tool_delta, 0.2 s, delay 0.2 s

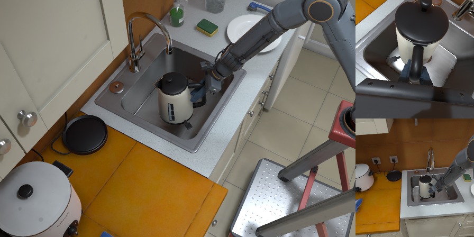R 77 1245 955, -50 87 1, 1 0 100, 24. Camera 2189, 1 83 56, 100 -1 0

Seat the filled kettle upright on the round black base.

R554474413501504500477
